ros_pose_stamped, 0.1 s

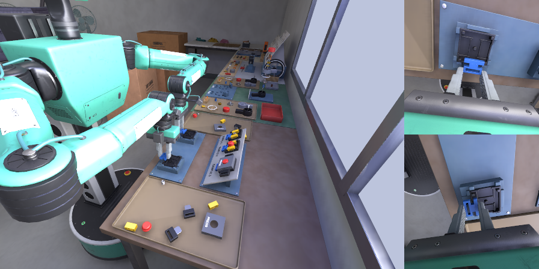R 439 -94 60, 0 -9 -100, 100 1 0, 25. L 421 96 57, 1 -9 -100, 1 -100 9, 33. Base. Camera 720 -558 521, -23 79 -57, 96 29 3
right_pose: {position: {x: 0.4389, y: -0.0936, z: 0.0603}, orientation: {x: 0.703, y: 0.710, z: -0.033, w: 0.034}}
right_gripper: {position: 0.0253}
left_pose: {position: {x: 0.4209, y: 0.0959, z: 0.0567}, orientation: {x: 0.999, y: 0.005, z: 0.007, w: 0.046}}
left_gripper: {position: 0.0331}
base: {forward: 0.0000, left: 0.0000, turn_left: 0.000}

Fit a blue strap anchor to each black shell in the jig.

right_pose: {position: {x: 0.4390, y: -0.0939, z: 0.0602}, orientation: {x: 0.703, y: 0.710, z: -0.032, w: 0.031}}
right_gripper: {position: 0.0011}
left_pose: {position: {x: 0.4212, y: 0.0963, z: 0.0570}, orientation: {x: 0.999, y: 0.004, z: 0.007, w: 0.046}}
left_gripper: {position: 0.0234}
base: {forward: 0.0001, left: 0.0001, turn_left: 0.000}
